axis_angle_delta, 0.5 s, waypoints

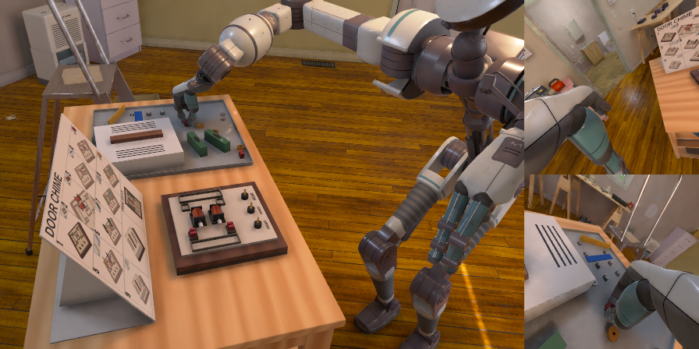R 521 -690 28, 0 0 -100, 19 -98 0, 0, tips 21 45 153, 24 73 154, 9 55 87. L 617 291 294, 0 0 -100, -100 -9 0, 119, tips 22 14 152, 30 -130 154, 6 -130 154. Base. Camera 1180 470 732, -54 -62 -57, -78 63 5

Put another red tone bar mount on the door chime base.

right position: 0.1 0.1 1.2; thumb: 0.1 0.9 -0.2; index: 0.1 -0.9 -0.3; middle: 0.0 0.0 -0.8
base: 0.0 0.0 0.0
